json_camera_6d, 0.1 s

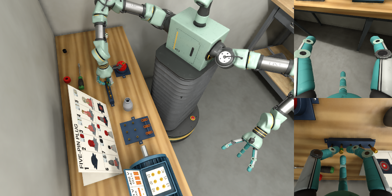R -248 -96 1132, -6 54 84, -18 82 -54, 22, tips 0 -19 146, 16 9 147, -16 9 146. L 464 302 940, -56 80 21, -81 -58 3, 142, tips 0 82 147, 71 -41 147, -71 -41 147. Base. Camera 992, 6 -55 -84
{"right": {"position": [-0.248, -0.096, 1.132], "rotation": [0.982, 0.184, -0.050, -0.181, 0.819, -0.544], "gripper": 0.022, "thumb": [0.000, -0.019, 0.146], "index": [0.016, 0.009, 0.147], "middle": [-0.016, 0.009, 0.146]}, "left": {"position": [0.464, 0.302, 0.940], "rotation": [-0.149, 0.155, -0.977, -0.813, -0.581, 0.032], "gripper": 0.142, "thumb": [0.000, 0.082, 0.147], "index": [0.071, -0.041, 0.147], "middle": [-0.071, -0.041, 0.147]}, "base": [0.000, 0.000, 0.000]}

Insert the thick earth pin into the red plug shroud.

{"right": {"position": [-0.249, -0.098, 1.134], "rotation": [0.982, 0.184, -0.050, -0.182, 0.819, -0.544], "gripper": 0.022, "thumb": [0.000, -0.019, 0.146], "index": [0.016, 0.010, 0.147], "middle": [-0.017, 0.010, 0.147]}, "left": {"position": [0.463, 0.302, 0.940], "rotation": [-0.149, 0.154, -0.977, -0.813, -0.581, 0.033], "gripper": 0.142, "thumb": [0.000, 0.082, 0.147], "index": [0.071, -0.041, 0.147], "middle": [-0.071, -0.041, 0.147]}, "base": [0.000, 0.000, 0.000]}
